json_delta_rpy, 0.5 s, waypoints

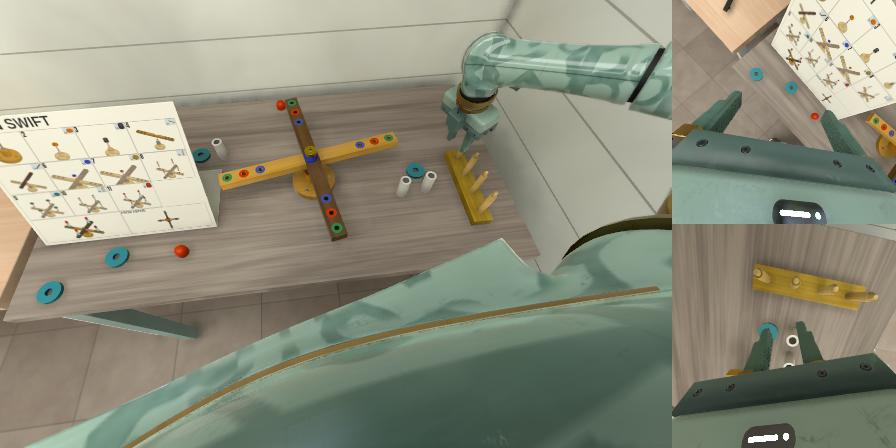R 423 -477 156, 3 -21 -98, -99 -14 0, 34. L 419 383 333, 47 18 -86, 35 -94 -1, 110. Base. Camera 99 -25 637, 43 -18 -89, -39 -92 0

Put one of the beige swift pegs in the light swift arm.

{"right": {"position": {"x": -24.3, "y": -60.6, "z": -31.2}, "rotation": {"roll": -2.5, "pitch": -0.2, "yaw": 5.5}}, "left": {"position": {"x": 0.1, "y": 0.1, "z": -0.1}}}
